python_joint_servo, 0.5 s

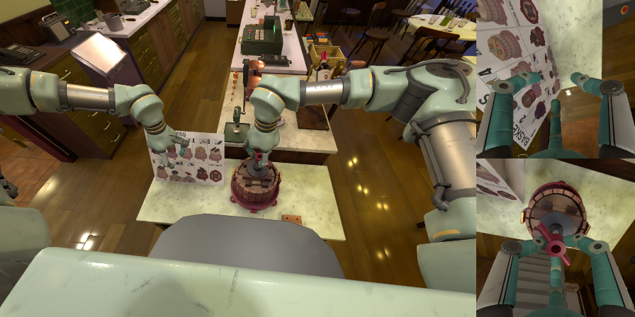R joints 95 18 -102 106 -117 94 -13, 445 -32 917, 0 0 -100, -30 -95 0, 23, tips 0 -20 145, 18 11 145, -15 9 145. L joints 105 51 -126 112 -111 75 -128, 447 288 873, 0 0 -100, -97 -26 0, 56, tips 0 36 146, 31 -18 147, -31 -18 146. Torso joints 364. Base. Head 5 54. Camera 99 9 1388, 58 5 -81, 9 -100 0
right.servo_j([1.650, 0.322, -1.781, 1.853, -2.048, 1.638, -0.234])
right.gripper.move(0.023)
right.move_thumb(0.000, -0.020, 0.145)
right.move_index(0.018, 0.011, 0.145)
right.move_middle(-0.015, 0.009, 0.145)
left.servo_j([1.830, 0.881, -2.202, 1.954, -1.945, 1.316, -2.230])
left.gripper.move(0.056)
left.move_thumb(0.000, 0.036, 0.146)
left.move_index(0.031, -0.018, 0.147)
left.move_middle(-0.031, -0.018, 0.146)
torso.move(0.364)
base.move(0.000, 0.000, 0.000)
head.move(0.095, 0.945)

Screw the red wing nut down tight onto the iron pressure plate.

right.servo_j([1.617, 0.333, -1.789, 1.873, -2.096, 1.606, -0.183])
right.gripper.move(0.009)
right.move_thumb(0.000, 0.010, 0.127)
right.move_index(-0.015, -0.012, 0.118)
right.move_middle(0.016, -0.014, 0.118)
